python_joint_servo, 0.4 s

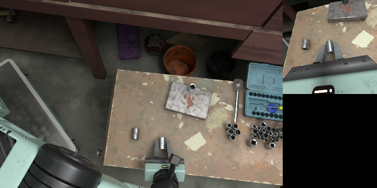R joints 67 71 4 79 46 64 32, 580 -507 21, 49 59 -64, 77 -64 0, 24. Torso joints 399. Camera 478 -520 845, 18 22 -96, 78 -63 1
arm.servo_j([1.167, 1.236, 0.073, 1.386, 0.802, 1.122, 0.552])
arm.gripper.move(0.024)
torso.move(0.399)

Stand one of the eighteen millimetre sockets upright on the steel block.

arm.servo_j([1.167, 1.220, 0.075, 1.399, 0.803, 1.122, 0.553])
arm.gripper.move(0.000)
